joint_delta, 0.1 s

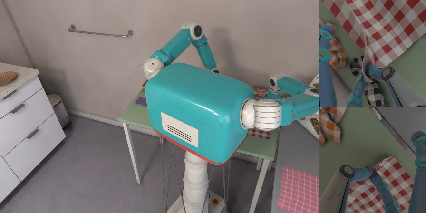R joints 69 37 -77 78 68 -64 -139, 574 -161 130, 28 7 -96, -92 -28 -29, 0, tips 0 -8 121, 75 0 122, 0 3 119, -75 0 122. L joints 111 23 -146 99 163 9 36, 499 100 131, 34 -35 -88, -93 -29 -24, 0, tips 0 -4 121, 75 0 122, 0 -9 126, -75 0 121. Torso joints 547. Base. Camera -696 -468 1095, 55 55 -62, 65 -75 -9

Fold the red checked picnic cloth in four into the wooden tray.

R498499499500493506503500t500527476i501500500m500467465r500500500 L499492494497503508497501t500473472i500500500m500546447r499500500
